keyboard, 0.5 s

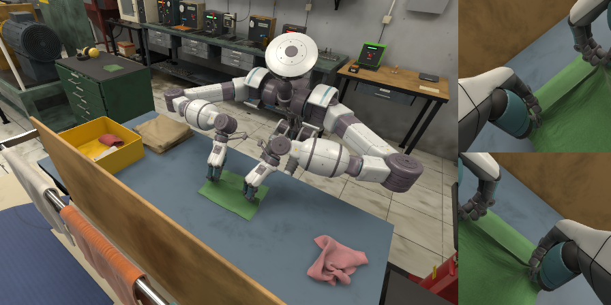R -16 774 814, -2 100 -4, -40 -5 -91, 0, tips 22 51 151, 29 73 154, 6 70 154. L 139 776 711, -3 100 -3, 68 4 73, 0, tips 23 -50 151, 31 -72 154, 6 -70 153. Base. Camera 825, 3 61 79, 100 -5 0

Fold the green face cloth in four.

R> a2 r27 s4 thumb 0 1 -1 L> a3 r27 s4 x1
